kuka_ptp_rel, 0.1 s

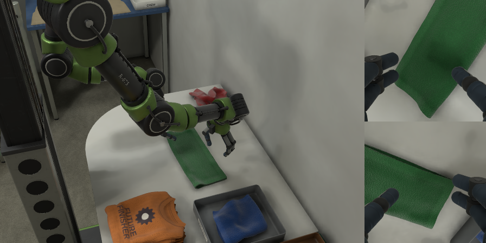R joints -17 20 55 36 -86 67, 518 -22 107, 6 -2 -100, 55 -83 5, 64, tips 0 -41 146, 12 40 147, -12 40 147. L joints -8 -17 95 27 -78 21, 407 115 110, 57 -15 -80, -75 -50 -44, 64, tips 0 41 146, 12 -40 147, -12 -40 147. Torso joints 838. Base. Camera 61 -1000 1152, 23 72 -65, 95 -30 0

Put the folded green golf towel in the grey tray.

R: PTP_REL {A1 -0.85, A2 0.02, A3 -0.05, A4 0.55, A5 1.47, A6 2.55}
R: GRIP(69.2)
R: SET_thumb({thumb_x 0.0, thumb_y -1.5, thumb_z 0.0})
R: SET_index({index_x 0.0, index_y 1.6, index_z 0.0})
R: SET_middle({middle_x 0.0, middle_y 1.2, middle_z 0.0})
L: PTP_REL {A1 -1.01, A2 -0.49, A3 0.13, A4 1.37, A5 2.27, A6 3.28}
L: GRIP(68.9)
L: SET_thumb({thumb_x 0.0, thumb_y 1.4, thumb_z 0.0})
